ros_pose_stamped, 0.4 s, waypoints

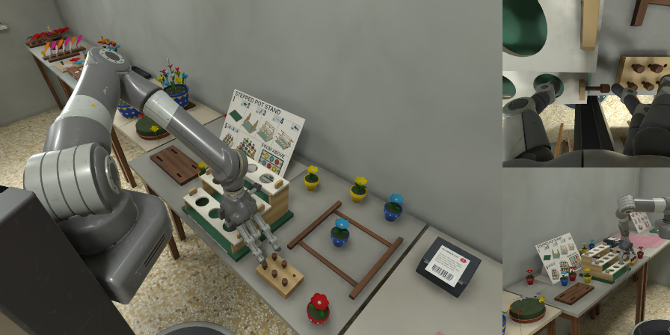R 358 -158 82, -4 -8 -100, -49 -87 9, 95, tips 0 -60 176, 30 124 157, 0 58 179, -30 122 159. Base. Camera -200 -419 856, 72 28 -63, 31 -95 -6
pose: {position: {x: 0.3582, y: -0.1577, z: 0.0817}, orientation: {x: 0.967, y: -0.252, z: -0.011, w: 0.042}}
gripper: {position: 0.0950}
thumb: {thumb_x: 0.0000, thumb_y: -0.0603, thumb_z: 0.1759}
index: {index_x: 0.0303, index_y: 0.1244, index_z: 0.1571}
middle: {middle_x: 0.0000, middle_y: 0.0580, middle_z: 0.1785}
ring: {ring_x: -0.0303, ring_y: 0.1223, ring_z: 0.1592}
base: {forward: 0.0000, left: 0.0000, turn_left: 0.000}

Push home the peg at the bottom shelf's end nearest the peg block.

pose: {position: {x: 0.3600, y: -0.1544, z: 0.0826}, orientation: {x: 0.967, y: -0.250, z: -0.010, w: 0.040}}
gripper: {position: 0.0786}
thumb: {thumb_x: 0.0000, thumb_y: -0.0532, thumb_z: 0.1759}
index: {index_x: 0.0303, index_y: 0.1243, index_z: 0.1573}
middle: {middle_x: 0.0000, middle_y: 0.0519, middle_z: 0.1785}
ring: {ring_x: -0.0303, ring_y: 0.1247, ring_z: 0.1576}
